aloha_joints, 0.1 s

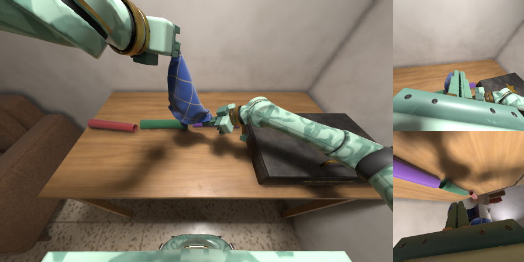R joints 66 42 -68 108 85 -47 3, 534 -38 145, 34 75 -57, -91 41 -1, 2. L joints 147 36 -113 127 70 -60 -74, 526 54 420, 83 -38 -41, -42 -91 -1, 2. Torso joints 279. Base. Head 0 50. Camera 167 0 530, 64 0 -77, 0 -100 0
[2.557, 0.632, -1.979, 2.219, 1.216, -1.051, -1.299, 0.02, 1.158, 0.729, -1.189, 1.881, 1.492, -0.827, 0.055, 0.02, 0.279, 0.000, 0.000, 0.000, -0.001, 0.872]

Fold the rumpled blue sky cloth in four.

[2.547, 0.668, -1.989, 2.241, 1.191, -1.047, -1.308, 0.00, 1.275, 0.745, -1.211, 1.890, 1.671, -0.980, 0.059, 0.00, 0.279, 0.000, 0.000, 0.000, -0.004, 0.872]
